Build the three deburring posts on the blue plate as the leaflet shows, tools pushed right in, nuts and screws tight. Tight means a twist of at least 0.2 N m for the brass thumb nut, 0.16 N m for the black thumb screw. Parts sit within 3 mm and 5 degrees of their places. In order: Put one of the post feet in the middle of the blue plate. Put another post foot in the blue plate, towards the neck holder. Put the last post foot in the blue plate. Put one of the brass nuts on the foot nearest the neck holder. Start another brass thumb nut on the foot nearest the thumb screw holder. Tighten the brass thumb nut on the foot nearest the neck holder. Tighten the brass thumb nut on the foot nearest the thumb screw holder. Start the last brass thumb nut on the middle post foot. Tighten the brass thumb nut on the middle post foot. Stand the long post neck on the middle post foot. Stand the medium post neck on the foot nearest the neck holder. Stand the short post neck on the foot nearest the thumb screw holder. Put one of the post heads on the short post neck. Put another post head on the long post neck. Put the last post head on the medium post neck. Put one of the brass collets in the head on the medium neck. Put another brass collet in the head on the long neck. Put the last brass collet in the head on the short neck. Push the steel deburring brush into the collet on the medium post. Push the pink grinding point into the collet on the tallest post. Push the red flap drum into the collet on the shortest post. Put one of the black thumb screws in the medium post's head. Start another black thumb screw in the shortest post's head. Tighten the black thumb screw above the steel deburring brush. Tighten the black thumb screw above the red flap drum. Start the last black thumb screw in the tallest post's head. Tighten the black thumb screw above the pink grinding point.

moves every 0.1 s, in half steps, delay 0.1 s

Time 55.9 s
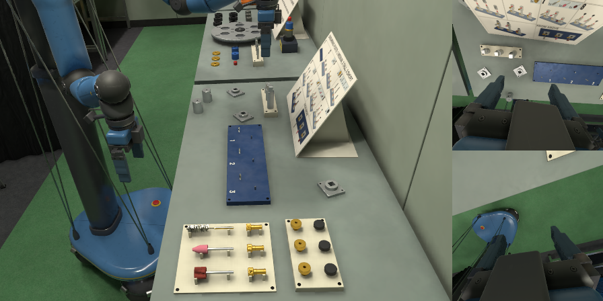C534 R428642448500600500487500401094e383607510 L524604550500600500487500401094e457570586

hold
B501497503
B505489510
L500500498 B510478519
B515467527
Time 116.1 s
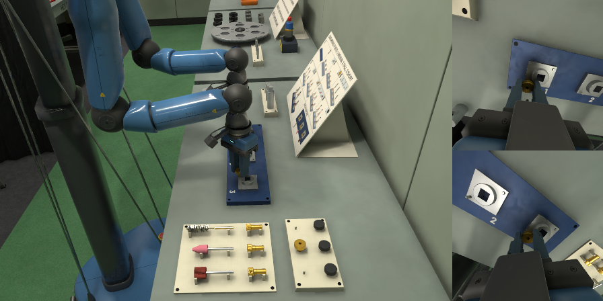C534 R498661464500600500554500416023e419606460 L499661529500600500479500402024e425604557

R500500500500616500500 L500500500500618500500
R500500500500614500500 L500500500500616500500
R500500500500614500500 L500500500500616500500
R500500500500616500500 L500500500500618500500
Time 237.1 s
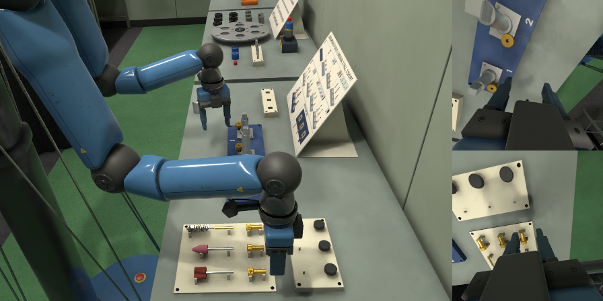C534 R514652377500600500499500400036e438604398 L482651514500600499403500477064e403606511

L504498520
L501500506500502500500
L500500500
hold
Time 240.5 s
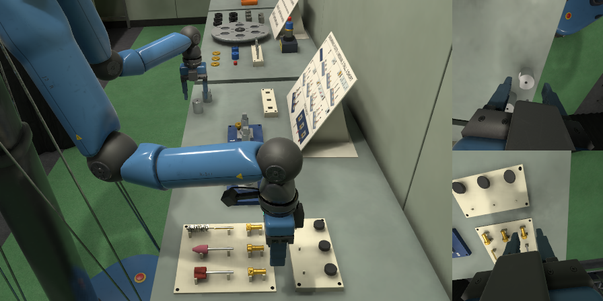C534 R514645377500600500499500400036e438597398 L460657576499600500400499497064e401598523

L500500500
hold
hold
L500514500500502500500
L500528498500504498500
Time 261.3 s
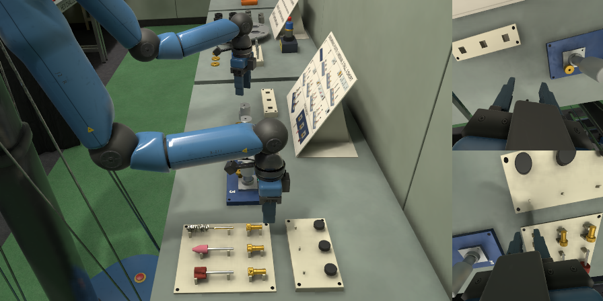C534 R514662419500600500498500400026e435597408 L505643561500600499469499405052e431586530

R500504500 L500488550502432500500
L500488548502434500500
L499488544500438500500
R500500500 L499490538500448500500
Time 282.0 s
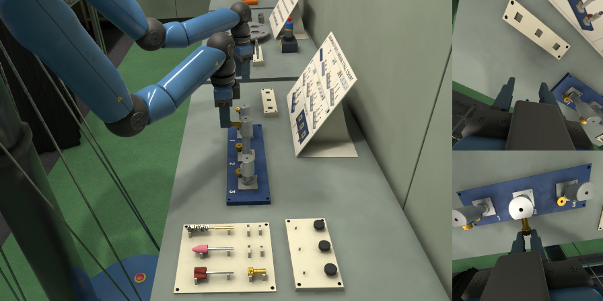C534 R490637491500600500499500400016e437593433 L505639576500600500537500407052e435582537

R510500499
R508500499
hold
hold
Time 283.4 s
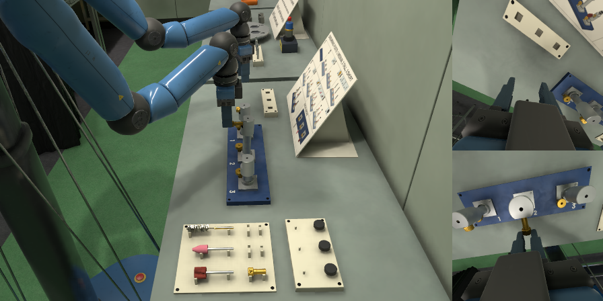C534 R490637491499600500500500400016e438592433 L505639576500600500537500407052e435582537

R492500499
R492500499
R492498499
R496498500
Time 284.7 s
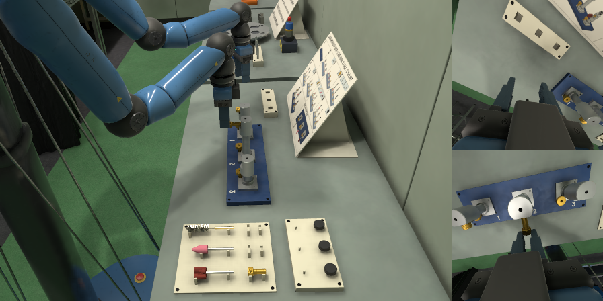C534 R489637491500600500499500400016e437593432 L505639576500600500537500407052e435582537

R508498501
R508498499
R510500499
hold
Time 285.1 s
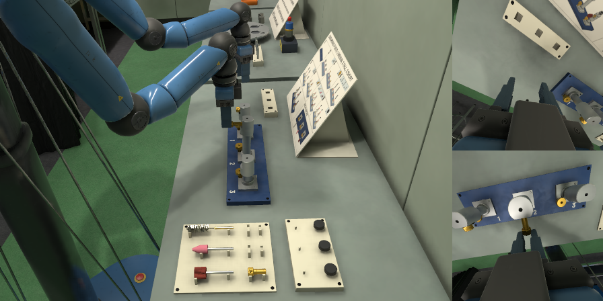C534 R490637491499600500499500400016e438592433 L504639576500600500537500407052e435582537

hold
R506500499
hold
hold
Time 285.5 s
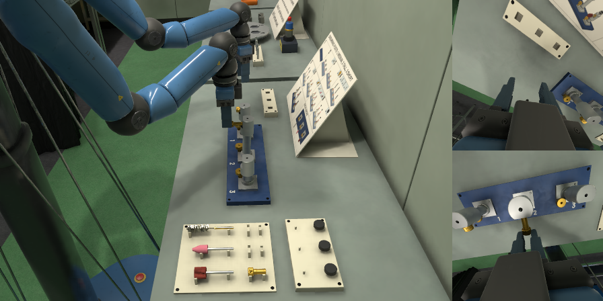C534 R490637491499600500499500400016e438592433 L505639576500600500537500407052e435582537

hold
hold
R508500499
R510500499
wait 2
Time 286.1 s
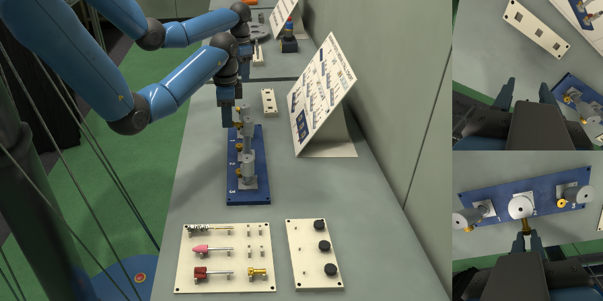C534 R491637491499600500499500400016e438592433 L504639576500600500537500407052e435582537

R502500500
R498500500
R494500501
R492500499
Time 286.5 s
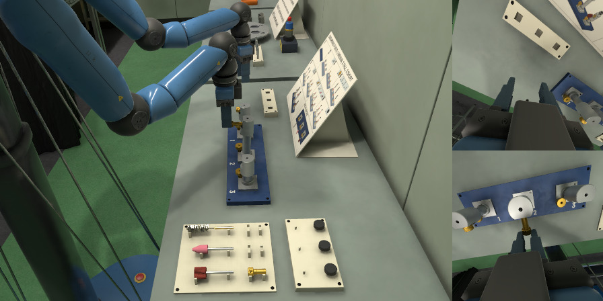C534 R490637491500600500499500400016e437593433 L505639576500600500537500407052e435582537

R492500499
R492500499
hold
hold
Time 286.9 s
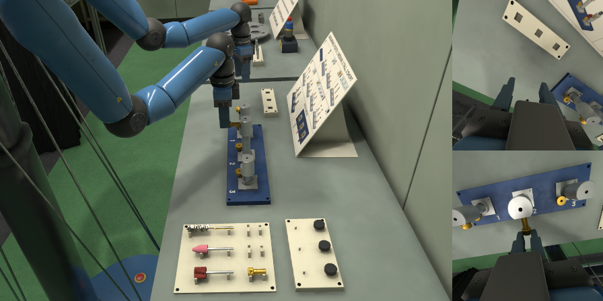C534 R488637491500600500499500400016e436593432 L505639576500600500537500407052e435582537

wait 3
R500498500
R502496500
hold
R502498500
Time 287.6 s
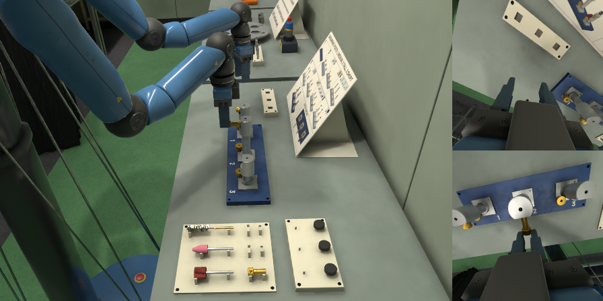C534 R489637491500600500499500400016e437593432 L505639576500600500537500407052e435582537

R506500499
R508500501
R508500501
R510500499
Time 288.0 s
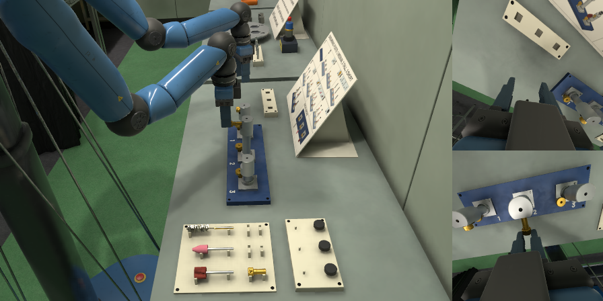C534 R490637491500600500499500400016e438593433 L505639576500600500537500407052e435582537

hold
hold
hold
hold
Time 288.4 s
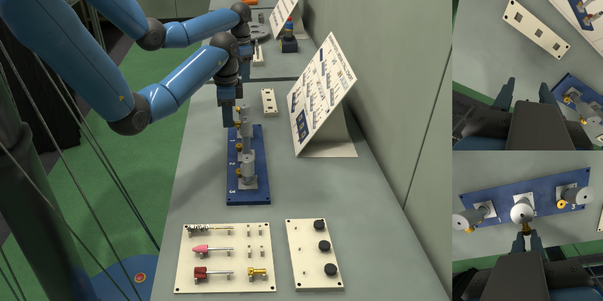C534 R491637491500600500499500400016e438592433 L505639576500600500537500407052e435582537

R506500499
R514500500
R518500500
R520500500
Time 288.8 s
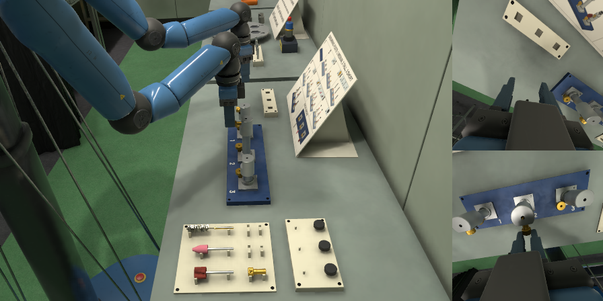C534 R494637491500600500499500400016e440592434 L505639576500600500537500407052e435582537

R518500500
R516502500
hold
hold
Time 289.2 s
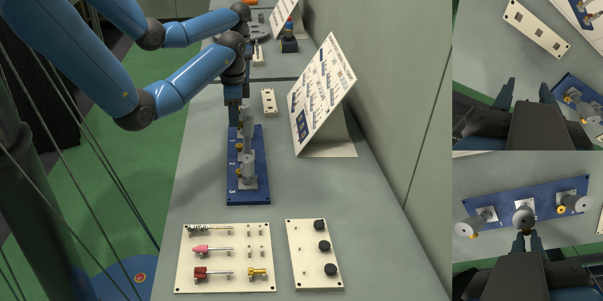C534 R495637491499600500499500400016e441591435 L504639576500600500537500407052e435582537

hold
hold
R506502499
R504502500500502500500
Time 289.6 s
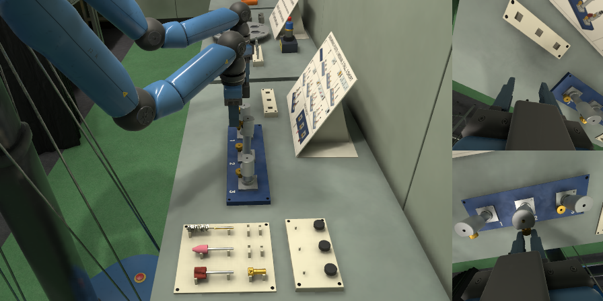C534 R496637491499600500499500400016e441591434 L504639576500600500537500407052e435582537

R502502500500502502500
R500500500500500502500
R500500500500500504500
R500500500
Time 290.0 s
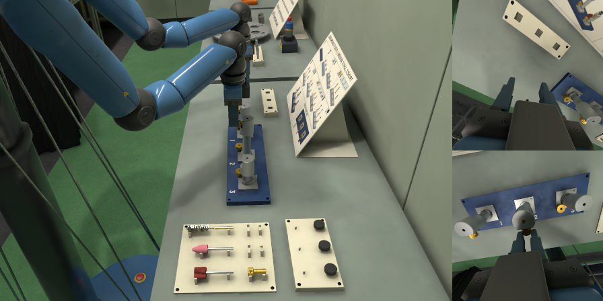C534 R495637491497600500498500400016e442591435 L505639576500600500537500407052e435582537

R502500500500500502500
hold
R504502500
R504500500
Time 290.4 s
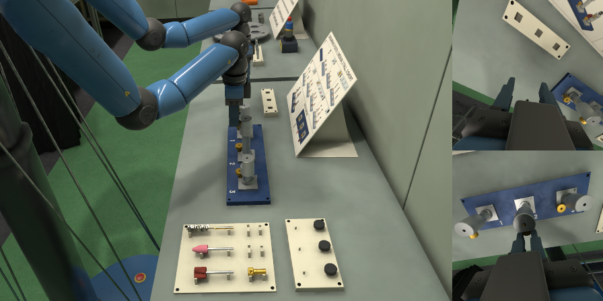C534 R496637491496600500498500400016e442590435 L505639576500600500537500407052e435582537

hold
R502500500
hold
hold
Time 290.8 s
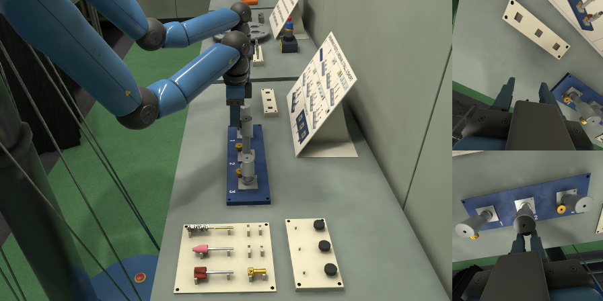C534 R496637491496600500498500400016e443590435 L505639576500600500537500407052e435582537

R500500500500500500510
hold
hold
hold
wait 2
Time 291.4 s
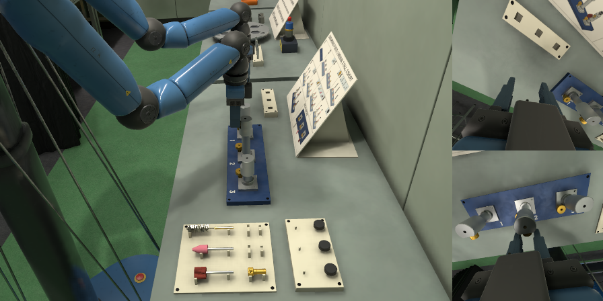C534 R496637491496600500498500400026e443590435 L505639576500600500537500407052e435582537

R498498498
R488496499
R475492497
R474494483
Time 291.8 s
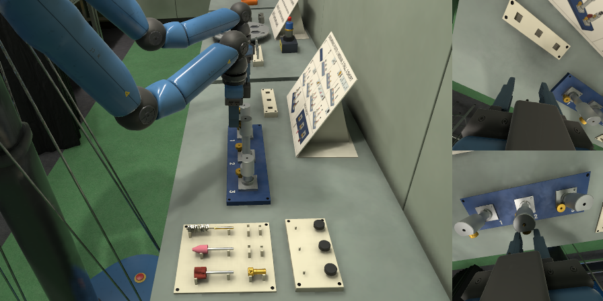C534 R494636491496600500498500400026e441591434 L505639576500600500537500407052e435582537

R481500462
R492510434
R502516413
R506520403500500498500
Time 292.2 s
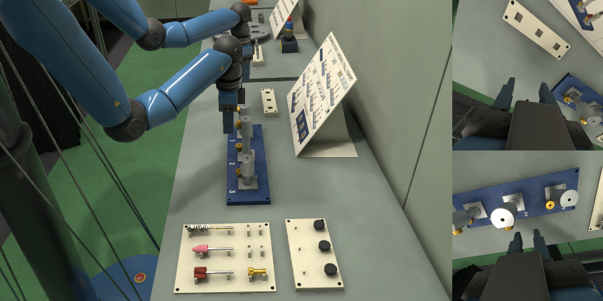C534 R491638478496600500498500400026e435595425 L505639576500600500537500407052e435582537

R508522398
R510522396
R510522398
R510522398
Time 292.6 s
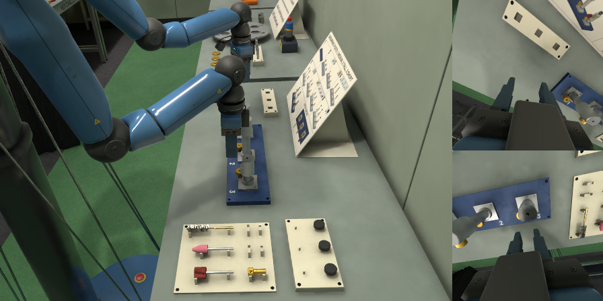C534 R493642455497600501498501400026e428599414 L505639576500600500537500407052e435582537

R514522398498500498500
R520522399
R524522398500500498500
R528522400
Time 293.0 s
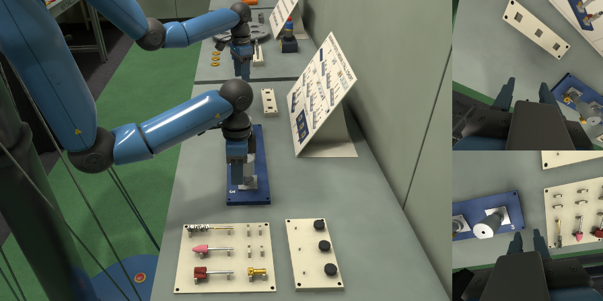C534 R497647432497600501498501400026e423600409 L505639576500600500537500407052e435582537

R532522401498500498500
R537522403498500496500
R539522405
R541522404
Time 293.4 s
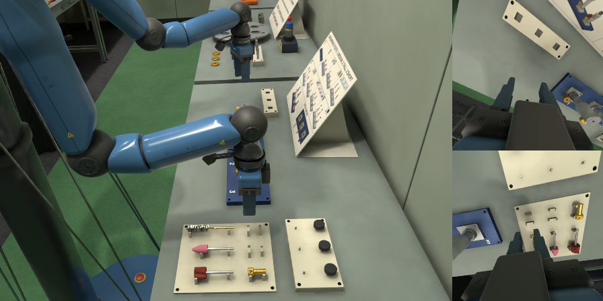C534 R504652411499600501498501400026e426599406 L505639576500600500537500407052e435582537

R539522403
R537522407498500498500
R534522417
R525524441
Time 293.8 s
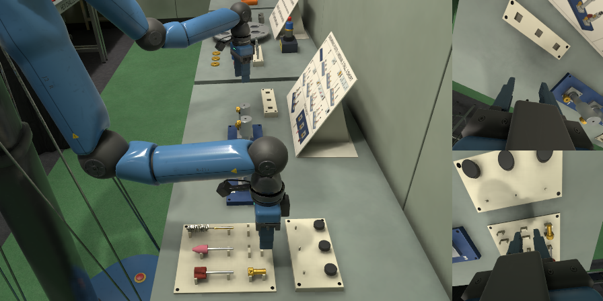C534 R512658391499600501498501400026e433598402 L505639576500600500537500407052e435582537

R514524466
R506518485
R502510496
R500506502
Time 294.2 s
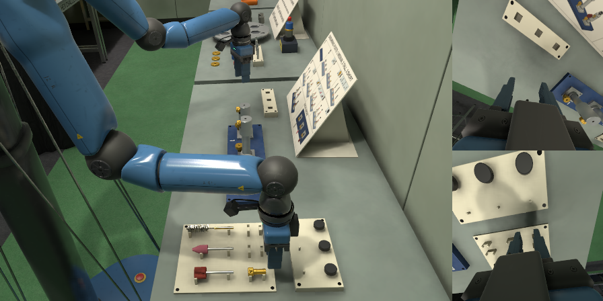C534 R514662386499600500498500400026e436597401 L505639576500600500537500407052e435582537

R500504502
hold
hold
hold
R500506500
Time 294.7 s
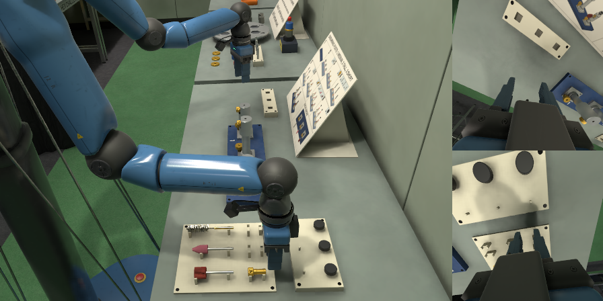C534 R514663386499600500498500400026e436597401 L505639576500600500537500407052e435582537

R498514498
R498514498
R498508500
R498502500
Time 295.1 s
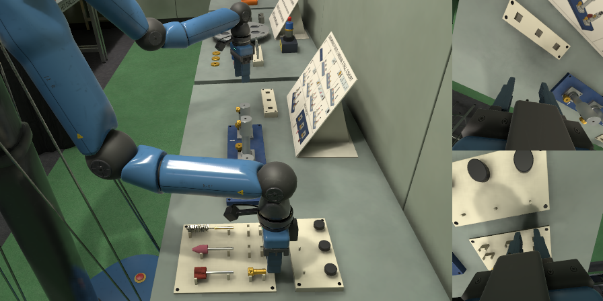C534 R514665386499600500498500400026e436597401 L505639576500600500537500407052e435582537

R494500501
R492500499
R492500499
R494500501
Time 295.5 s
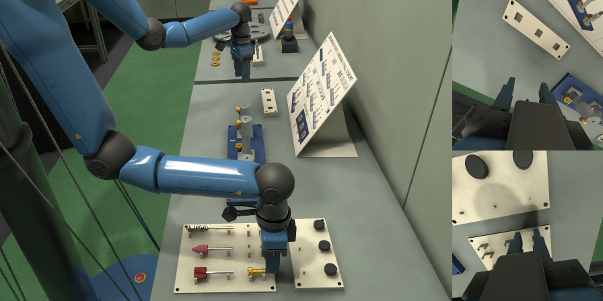C534 R512665386500600500498500400026e435598401 L505639576500600500537500407052e435582537

hold
hold
R498498500
R496490498
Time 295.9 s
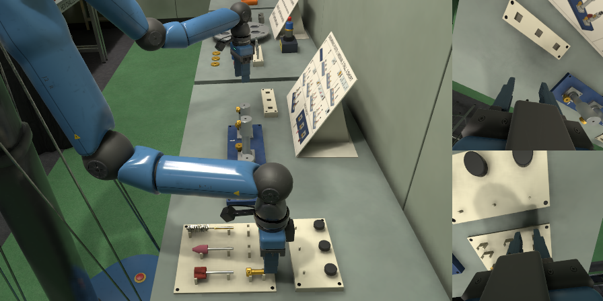C534 R512665386500600500498500400026e434598401 L505639576500600500537500407052e435582537

R490484497
R469488492
R448496486
R438502483
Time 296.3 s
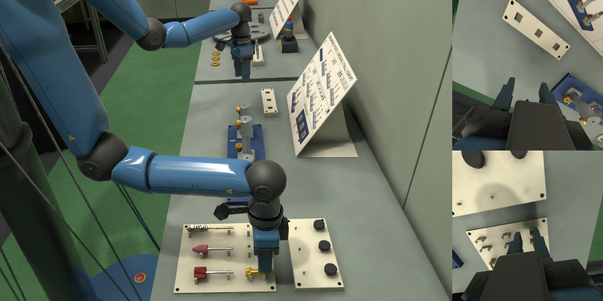C534 R506663384500600500498500400026e428599402 L505639576500600500537500407052e435582537

R440508483
R460516489
R485522496
R498516498
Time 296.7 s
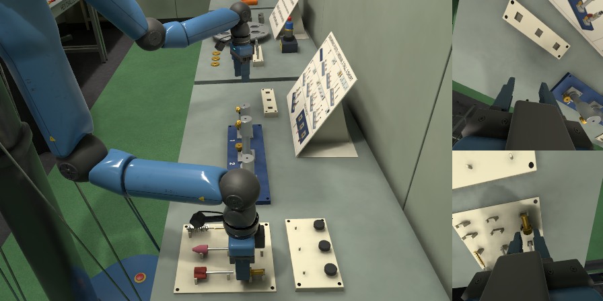C534 R497666382500600500498500400026e420600403 L504639576500600500537500407052e435582537

hold
R500500500
hold
hold
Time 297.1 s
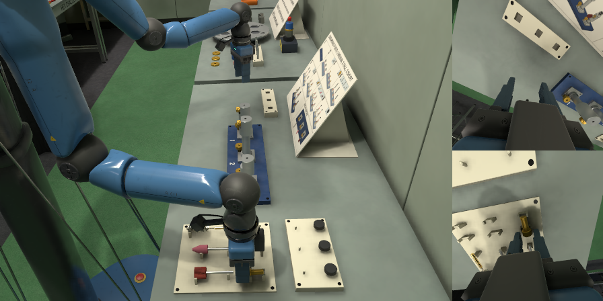C534 R497667382500600500498500400026e420600403 L505639576500600500537500407052e435582537

R500498500500500498474
hold
R500500498
hold
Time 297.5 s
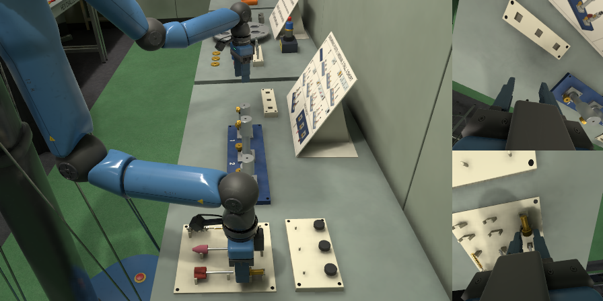C534 R497667382500600500499500400026e420600404 L505639576500600500537500407052e435582537

hold
hold
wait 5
R500498500
R500486502
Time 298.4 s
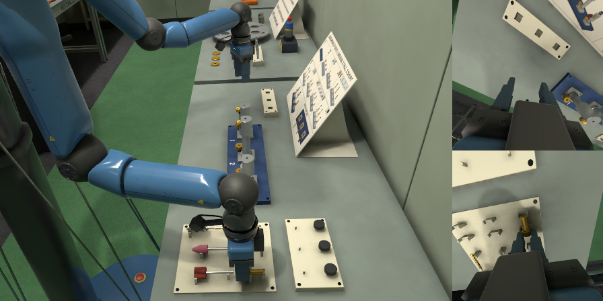C534 R497667382500600500498500400016e420600404 L505639576500600500537500407052e435582537

R499474506
R495470529
R489472556
R486476580
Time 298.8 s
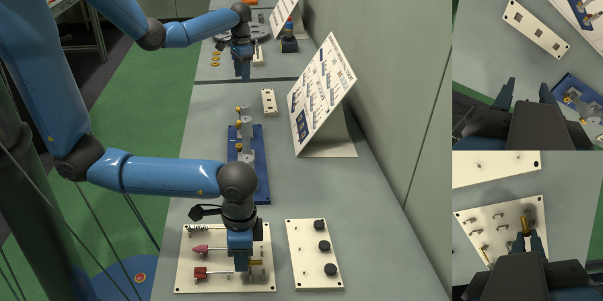C534 R496661388500600499498499400016e417600405 L505639576500600500537500407052e435582537

R483480595
R482484601502502502500
R482484603
R482484601
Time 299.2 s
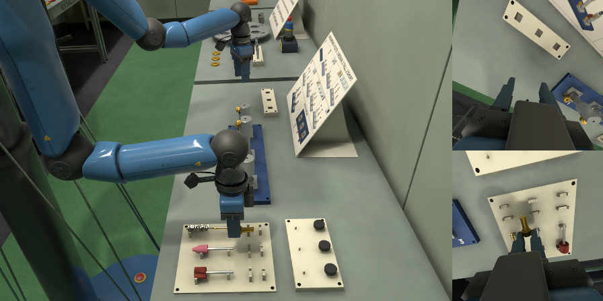C534 R492657410500600499498499400016e413600406 L505639576500600500537500407052e435582537

R482484601502500500500
R484484603
R484484603
R484484603
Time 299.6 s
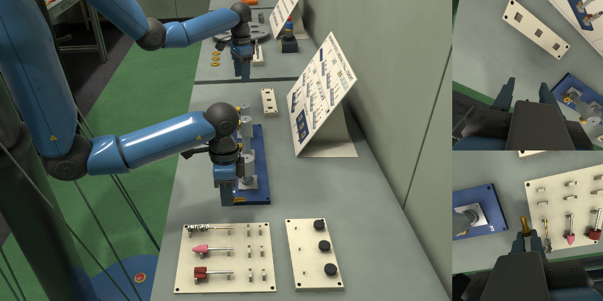C534 R489654432500600499497499400016e413600406 L505639576500600500537500407052e435582537

R484484601
R486484596
R489486588
R496490565
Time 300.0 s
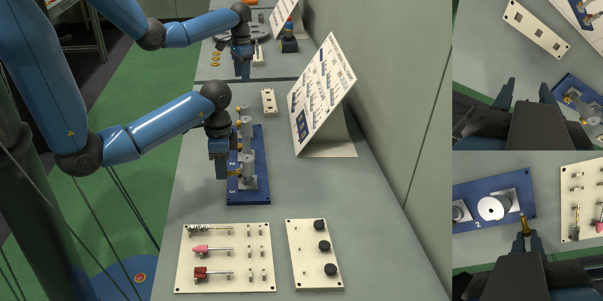C534 R485650453500600500497500400016e419600409 L505639576500600500537500407052e435582537

R505494542
R511496521
R511498505
R508500499
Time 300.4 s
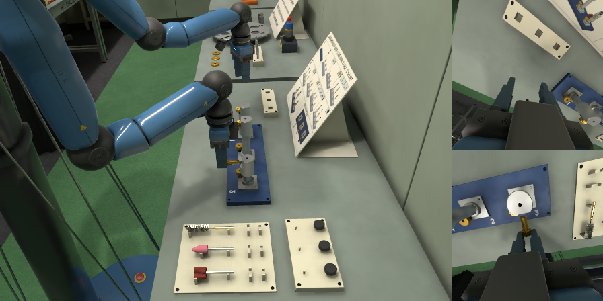C534 R487650459500600500497500400016e422600412 L505639576500600500537500407052e435582537

R504500500
R502498500
hold
hold
hold
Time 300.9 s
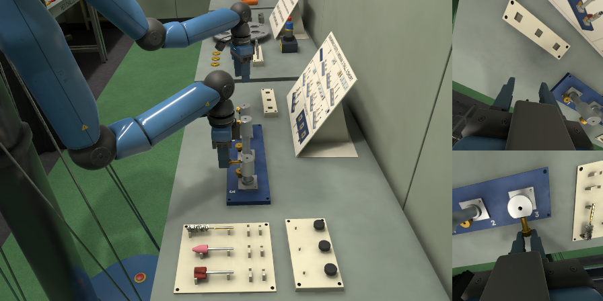C534 R488649459500600500497500400016e423599413 L505639576500600500537500407052e435582537

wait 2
R500500498500498500500
R502500498
R504500500
R506498499
R508498499
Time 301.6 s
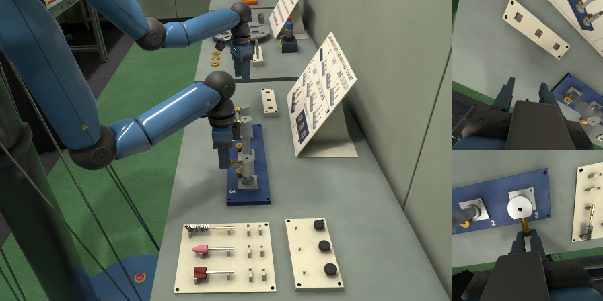C534 R488650458500600500498500400016e423599413 L505639576500600500537500407052e435582537

R508498499
R508500501
R506500501
R502498500
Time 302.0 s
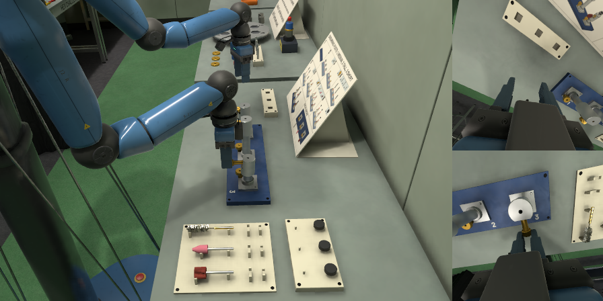C534 R490650458500600500498500400016e425599413 L505639576500600500537500407052e435582537

hold
hold
R506498499
R514498500
